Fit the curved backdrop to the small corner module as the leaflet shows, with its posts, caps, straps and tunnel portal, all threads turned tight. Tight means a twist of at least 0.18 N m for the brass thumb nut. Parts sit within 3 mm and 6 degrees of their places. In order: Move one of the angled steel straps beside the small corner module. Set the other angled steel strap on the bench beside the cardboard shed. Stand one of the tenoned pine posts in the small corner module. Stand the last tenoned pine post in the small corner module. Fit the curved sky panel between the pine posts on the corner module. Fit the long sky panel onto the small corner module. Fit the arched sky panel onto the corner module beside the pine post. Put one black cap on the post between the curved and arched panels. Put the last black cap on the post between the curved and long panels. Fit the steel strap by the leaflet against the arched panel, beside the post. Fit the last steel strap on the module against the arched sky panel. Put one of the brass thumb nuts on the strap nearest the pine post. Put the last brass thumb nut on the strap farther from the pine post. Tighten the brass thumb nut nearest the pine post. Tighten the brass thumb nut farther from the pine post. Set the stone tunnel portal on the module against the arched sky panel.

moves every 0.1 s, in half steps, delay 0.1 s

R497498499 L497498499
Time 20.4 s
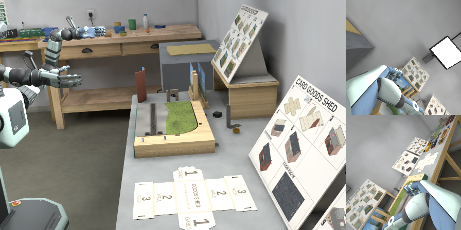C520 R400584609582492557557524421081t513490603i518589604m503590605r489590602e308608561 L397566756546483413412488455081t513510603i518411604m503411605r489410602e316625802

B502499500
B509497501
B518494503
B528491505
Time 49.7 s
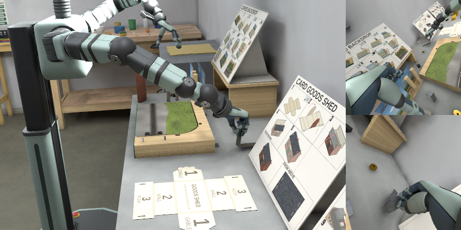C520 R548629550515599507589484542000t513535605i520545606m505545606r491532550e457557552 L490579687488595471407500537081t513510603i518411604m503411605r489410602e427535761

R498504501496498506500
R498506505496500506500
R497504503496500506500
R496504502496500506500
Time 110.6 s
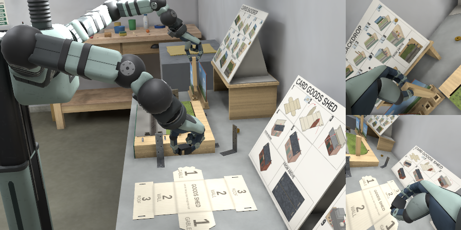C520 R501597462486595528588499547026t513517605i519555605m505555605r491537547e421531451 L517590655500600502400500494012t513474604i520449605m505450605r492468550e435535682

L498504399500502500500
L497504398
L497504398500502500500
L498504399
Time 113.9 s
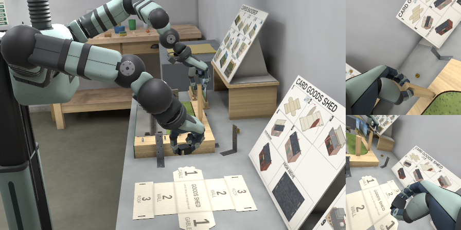C520 R500598462486595528588499547026t513517605i519555605m505555605r491537547e420531451 L518599586500600504400500498011t513474604i520450605m505450605r492468550e460526636

hold
hold
L496510502
L496520502
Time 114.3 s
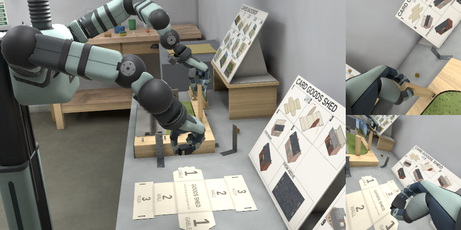C520 R501598462486595528588499547026t513517605i519555605m505555605r491537547e420531451 L518600586500600504400500498011t513474604i520450605m505450605r492468550e461526636

L496526502
L497526503
L499516503
hold
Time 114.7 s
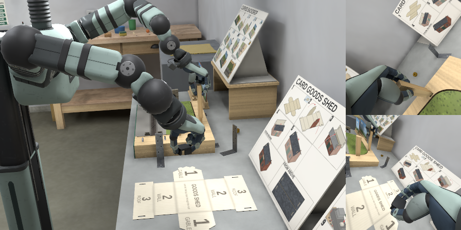C520 R501598462486595528588499547026t513517605i519555605m505555605r491537547e420531451 L518604586500600504400500498011t513474604i520450605m505450605r492468550e462529636

L496504502
hold
Lt501492498i499503499m500504499
Lt500497500i500501500m500501500
L499502503t500501500i500499500m500499500
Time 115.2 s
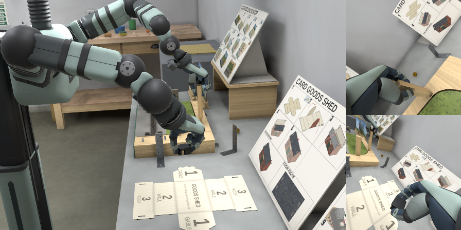C520 R500598462486595528588499547026t513517605i519555605m505555605r491537547e420531451 L518604586500600504400500498012t513474604i520449605m505450605r492468550e462529635

hold
Lt500501500i500499500m500499500
Li500499500m500499500
Lt500503500i500497500m500497500
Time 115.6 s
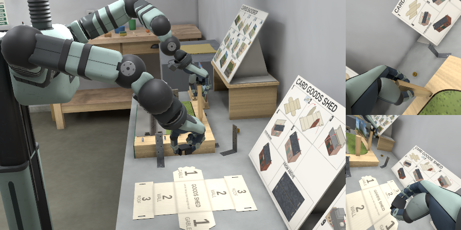C520 R501598462486595528588499547026t513517605i519555605m505555605r491537547e420531451 L518605586499600504400500498015t513476605i520448605m505448605r492468550e462529635

Lt500506500i500493500m500492500r500499502
Li500493500r500499504
Lt500503500
Lt500501500r500499504
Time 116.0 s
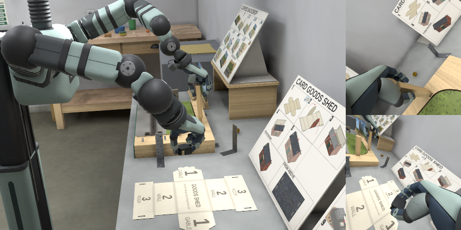C520 R501598462486595528588499547026t513517605i519555605m505555605r491537547e420531451 L518604586500600504400500498028t512481605i520441605m505441605r492467553e462529635

Lm500499500
Lr500499502
hold
L497496503
L497488503
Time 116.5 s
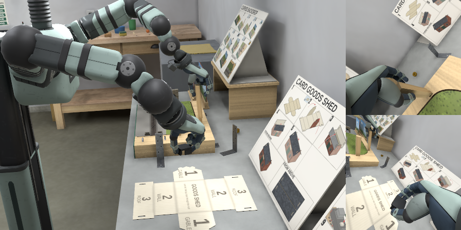C520 R501598462486595528588499547026t513517605i519555605m505555605r491537547e420531451 L518604586500600504400500498029t512482605i520440605m505440605r492466555e462529636

L496480502
L496474502
L496472502
L499482503
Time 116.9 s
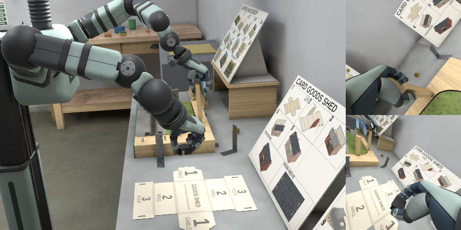C520 R501598462486595528588499547026t513517605i519555605m505555605r491537547e420531451 L518599586500600504400500498029t512482605i520440605m505440605r492466556e460526636

hold
hold
hold
L496498502
hold
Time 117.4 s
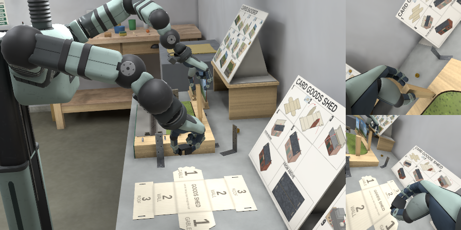C520 R501598462486595528588499547026t513517605i519555605m505555605r491537547e420531451 L518599586500600504400500498029t512482605i520440605m505440605r492466556e460525636

L494498502
L495498504
hold
hold
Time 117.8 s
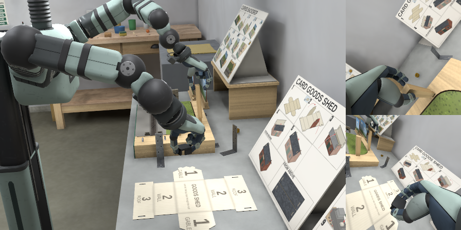C520 R501598462486595528588499547026t513517605i519555605m505555605r491537547e420531451 L518598586500600504400500498029t512482605i520440605m505440605r492466556e460525636

hold
Lt500496500i500502500m500504500
Lt500494500i500504500m500505500
Ri500496499m500495498 Lm500505500
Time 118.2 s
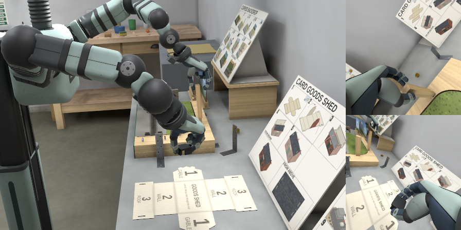C520 R501598462486595528588499547026t513517605i519555605m505555605r491537547e420531451 L518598586500600504400500498024t512479605i520442605m505443606r492466556e460525636

Lt500495500i500504500m500506500
Lt500496500i500504500m500506500
Lt500495500i500504500m500506500
Lt500495500i500504500m500506500
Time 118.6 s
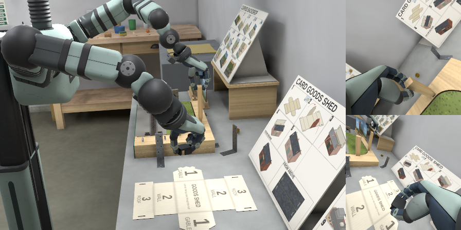C520 R501598462486595528588499547026t513517605i520555605m505555605r491537547e420531451 L518598586500600504400500498014t513474605i520446605m505449606r492466556e460525636

Lt500495500i500504500m500506500
Lt500495500i500504500m500506500
Lt500495499i500504500m500506499
Lt500495500i500505500
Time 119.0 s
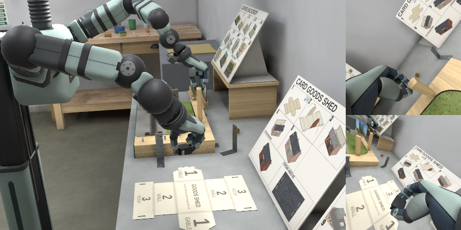C520 R501598462486595528588499547026t513517605i520555605m505555605r491537547e420531451 L518598586500600504400500498001t513468605i520451605m505456606r492466556e460525636

Lt500495500i500505500
Li500505500
Lt500498499i500501500
Lt500493498i499503499m500503499r500500499
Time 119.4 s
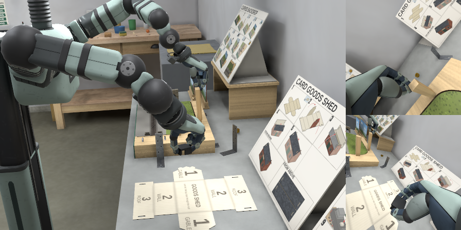C520 R501598462486595528588499547026t513517605i520555605m505555605r491537547e420531451 L518598586500600504400500498000t513465605i520456606m505458605r492466556e460525636

Lt501490496i499504498m500505498r500500498
Lt501487495i499505498m499506497
Lr500500498
Lr500501498
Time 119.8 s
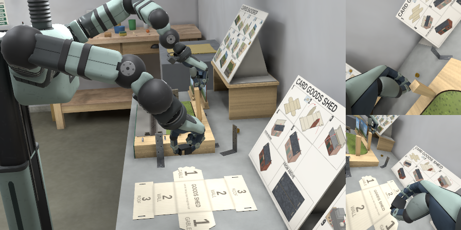C520 R501598462486595528588499547026t513517605i520555605m505555605r491537547e420531451 L518598586500600504400500498000t513461604i520458604m505458605r492466554e460525636

hold
Lr500501498
Lr500501498
hold
Lr500501498
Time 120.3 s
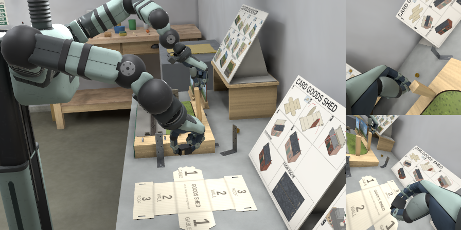C520 R501598462486595528588499547026t513517605i520555605m505555605r491537547e420531451 L518598586500600504400500498000t513461603i520457605m504458605r492468551e460525636

hold
hold
hold
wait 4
L500486506
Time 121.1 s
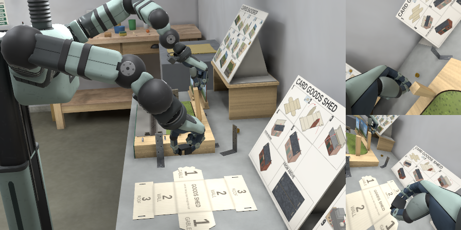C520 R501598462486595528588499547026t513517605i520555605m505555605r491537547e420531451 L518598586500600504400500498000t513461603i520457605m504458605r492468549e460525636

L503476507
L500482506
hold
hold
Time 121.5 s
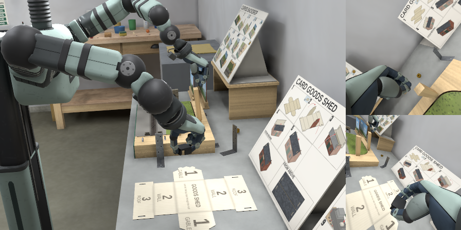C520 R501598462486595528588499547026t513517605i520555605m505555605r491537547e420531451 L518595587500600504400500498000t513461603i520457605m504458605r492468549e459524636

hold
L495498498504500498500t500507501i500496500m501495500r500498506
L491496493507500497500t500511501i500493500m501492500
L487496490508500494500t500513501i501490501m501489500
L487498490508500494500t500514500i500488500m500488500
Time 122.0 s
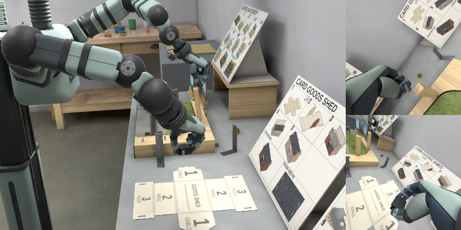C520 R501598462486595528588499547026t513517605i520555605m505555605r491537547e420531451 L518595586501600508400501499001t513467604i520453605m505453605r492467554e459523633

L490498491511498495500t500512500i500489500m500489500e498490464
L491498493511498495500e495486461
L488496492508498494500e494486464
L487496490508498494500e494488464
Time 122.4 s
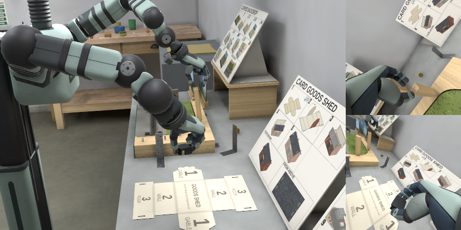C520 R501598462486595528588499547026t513517605i520555605m505555605r491537547e420531451 L516595584505599515400505498026t512480604i520441605m505441605r492466555e458520626

L490498491507498497500e492488464
L491498495506498498500e492490471
L493498499506500498500e493492477
L496498500504500498500e494492481
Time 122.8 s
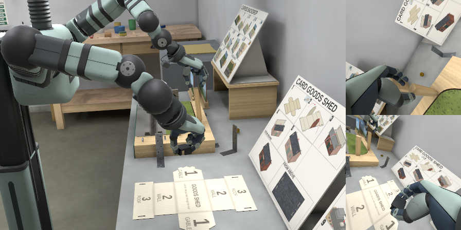C520 R501598462486595528588499547026t513517605i520555605m505555605r491537547e420531451 L514594582507598521400508497028t512481604i520440605m505440605r492466555e456517620

Le494492485
hold
hold
L496500502
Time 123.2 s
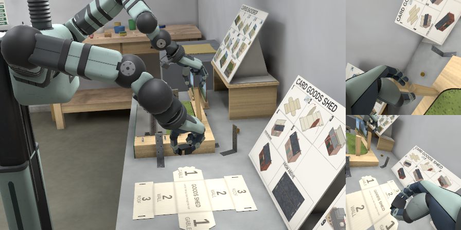C520 R501598462486595528588499547026t513517605i520555605m505555605r491537547e420531451 L514594581507597522400508497028t512481604i520440605m505440605r492466555e455516618

hold
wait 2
L500512506498502501500
Rt502509499i499495499m500496499 L503526512496502502500
L503532512496502502500
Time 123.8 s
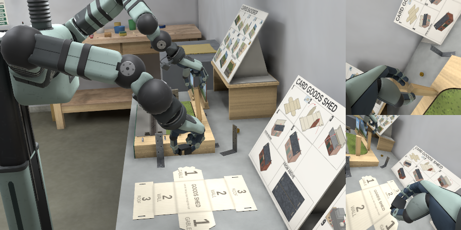C520 R500598462486595528588499547026t513517605i520555605m505555605r491537547e420531451 L514597582507598520400507498028t512481604i520440605m505440605r492466555e456517620

L501530508
L500518504
hold
L496500502
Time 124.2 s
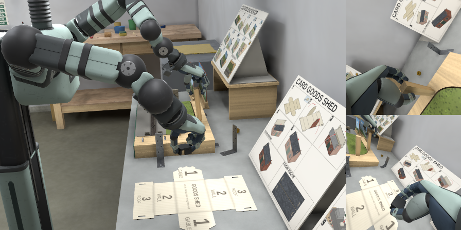C520 R501598462486595528588499547026t514517605i519555606m505555605r491537547e420531451 L515602583507598520400507498028t512481604i520440605m505440605r492466555e458519620

Rt500509498
Lt500498500i500501500m500501500
Lt500495500i500504500m500505500
hold
